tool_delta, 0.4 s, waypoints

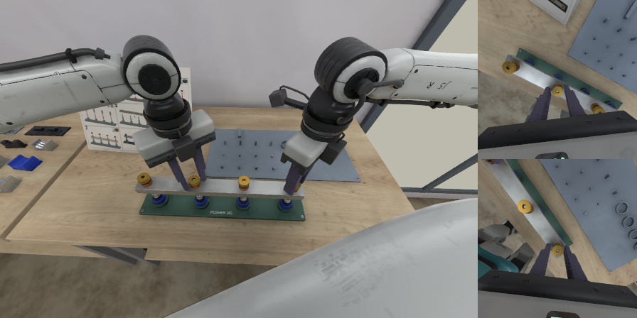R 134 350 219, 0 100 0, 71 0 70, 34. L -111 350 229, 0 100 1, 83 0 56, 35. Base. Head -20 50. Camera 481, 0 77 64, 100 0 0

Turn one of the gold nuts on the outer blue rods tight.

R500500500500500500475 L500500500500500500478 B500500500 E501500
